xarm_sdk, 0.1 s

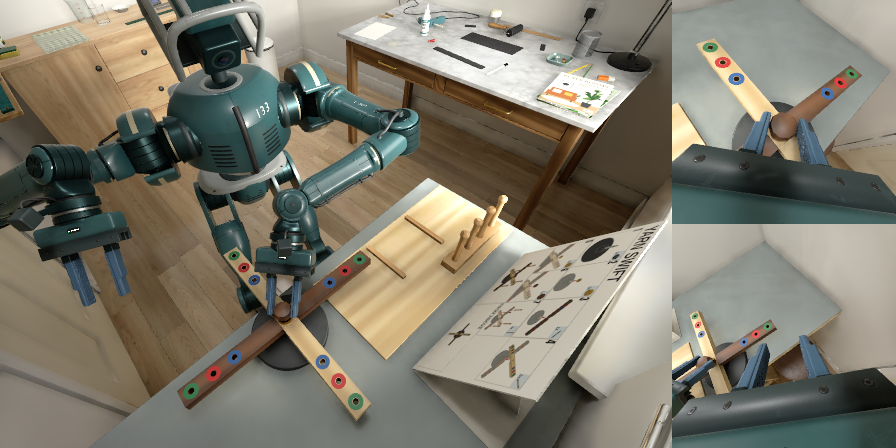R 434 -332 255, 68 -12 -72, -18 -98 -1, 43. L 526 -89 107, 60 -45 -66, -60 -80 -1, 37. Base. Camera 849 -111 716, -58 27 -77, 48 88 -5
right.set_servo_cartesian([433.8, -332.3, 254.7, -179.5, -44.0, -10.9])
right.set_gripper_position(328)
left.set_servo_cartesian([525.8, -88.9, 107.4, -179.2, -48.6, -37.6])
left.set_gripper_position(286)
base.move(0.0, 0.0, 0.0)

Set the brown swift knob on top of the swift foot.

right.set_servo_cartesian([434.1, -332.4, 254.5, -179.5, -44.0, -10.9])
left.set_servo_cartesian([526.0, -88.9, 106.6, -179.2, -48.6, -37.6])
left.set_gripper_position(0)
